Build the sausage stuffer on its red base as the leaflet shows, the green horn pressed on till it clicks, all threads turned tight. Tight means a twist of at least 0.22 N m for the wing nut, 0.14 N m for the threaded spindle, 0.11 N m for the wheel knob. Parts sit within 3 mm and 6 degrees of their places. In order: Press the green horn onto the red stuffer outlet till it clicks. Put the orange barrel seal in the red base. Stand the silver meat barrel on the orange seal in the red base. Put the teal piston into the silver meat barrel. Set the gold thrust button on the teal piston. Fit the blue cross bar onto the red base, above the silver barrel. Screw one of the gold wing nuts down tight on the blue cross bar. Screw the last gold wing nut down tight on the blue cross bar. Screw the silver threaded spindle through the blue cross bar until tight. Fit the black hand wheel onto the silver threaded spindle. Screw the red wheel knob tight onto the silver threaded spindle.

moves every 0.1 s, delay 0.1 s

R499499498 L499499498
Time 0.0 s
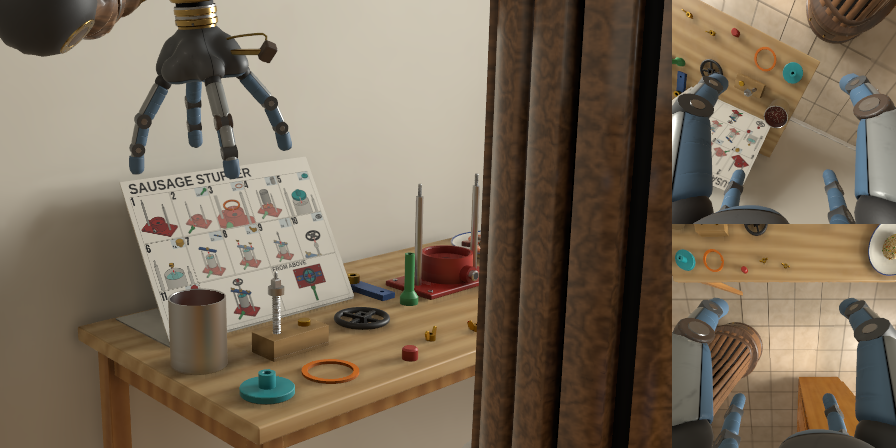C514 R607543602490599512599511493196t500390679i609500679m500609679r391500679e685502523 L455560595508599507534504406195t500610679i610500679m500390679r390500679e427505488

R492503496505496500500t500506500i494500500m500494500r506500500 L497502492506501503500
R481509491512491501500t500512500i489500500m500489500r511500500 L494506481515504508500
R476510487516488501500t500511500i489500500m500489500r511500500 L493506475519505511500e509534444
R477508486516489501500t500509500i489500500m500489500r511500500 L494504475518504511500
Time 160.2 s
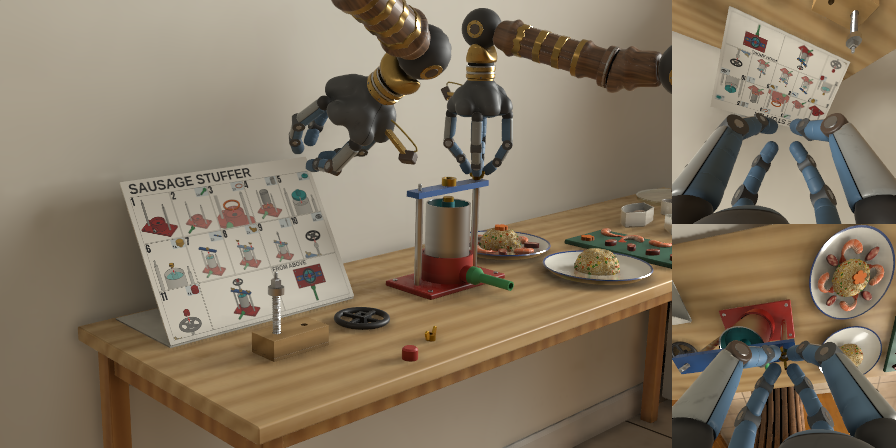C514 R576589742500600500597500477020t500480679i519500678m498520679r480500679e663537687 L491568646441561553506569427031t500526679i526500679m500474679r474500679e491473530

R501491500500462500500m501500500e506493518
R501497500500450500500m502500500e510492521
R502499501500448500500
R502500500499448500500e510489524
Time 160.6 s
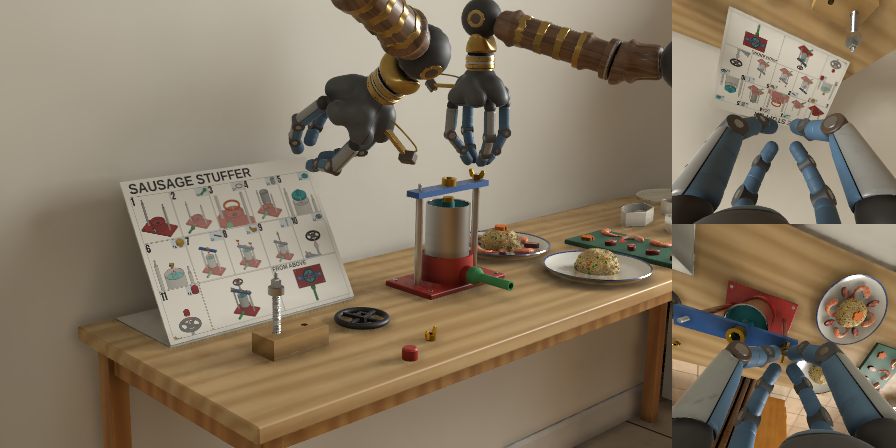C514 R576587742501600501590499543020t500480679i519500678m499520679r480500679e667534694 L491568646441561553506569427031t500526679i526500679m500474679r474500679e491473530

R502500500499447500500
R502499501499447501500e512485529
R501499500499448501500
R501499500499448500500e510481532
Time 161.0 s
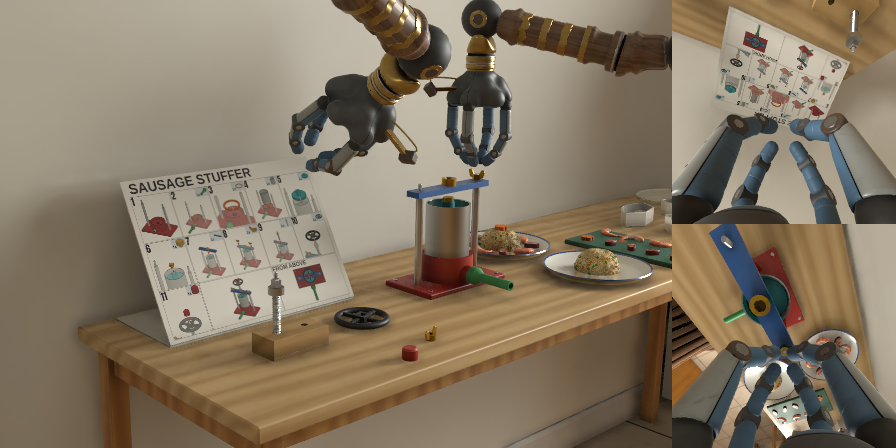C514 R576587742500600500532499595020t500480679i519500678m500520679r480500679e673528705 L492568646441561553506569427031t500526679i526500679m500474679r474500679e491473530

R501499499499447500500
R501499500499447500500e508477532
R501499500499448500500
R502499500499448500500e505474532
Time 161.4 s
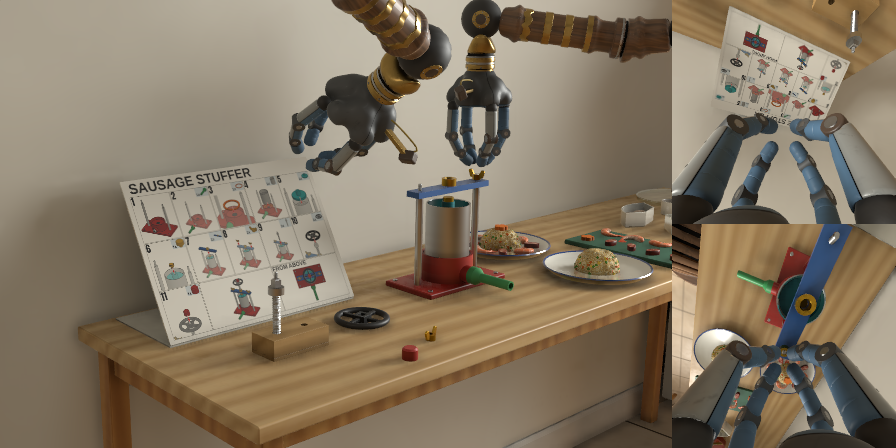C514 R576587742501600500453500588020t500480679i519500678m500520679r480500679e677519718 L492568647441561553506569427031t500526679i526500679m500474679r474500679e491473530

R501499500499448501500
R501498500499448501500
R501498500499447500500e498471528
R501499500499447500500
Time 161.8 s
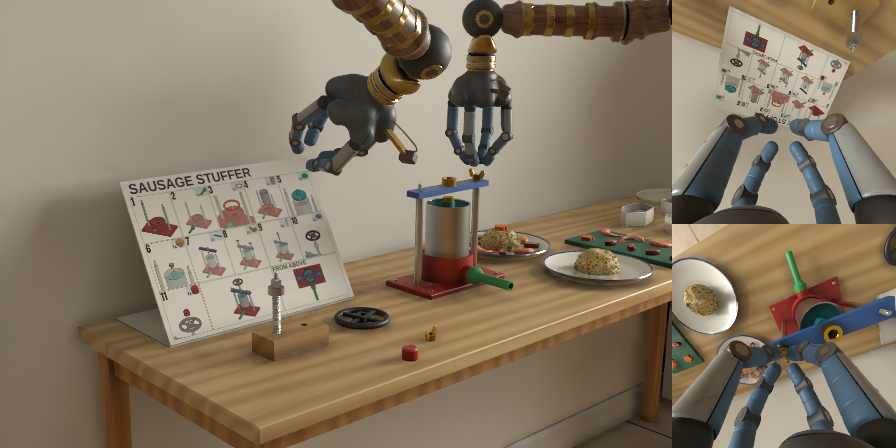C514 R576587742501600500404500528020t500480679i519500678m500520679r480500679e679507730 L492568647441561553506569427031t500526679i526500679m500474679r474500679e491473530

R501499499499448500500e495470525
R501499499499448500500
R501499500499447500500
R500499499499447501500
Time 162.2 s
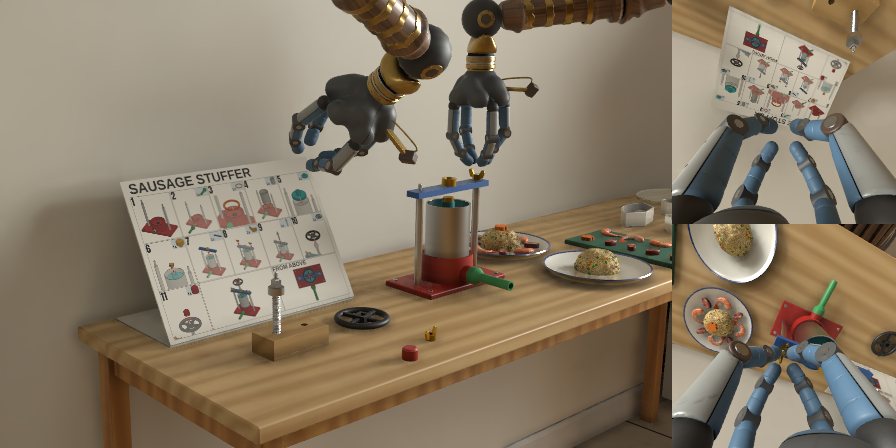C514 R576587742501600500414501450020t500480679i519500678m500520679r480500679e678495740 L492568647441561553506568427031t500526679i526500679m500474679r474500679e491473530

R501498499500448501500e491472518
R501499499500449500500
R501499499499449500500
R501505500499463500500
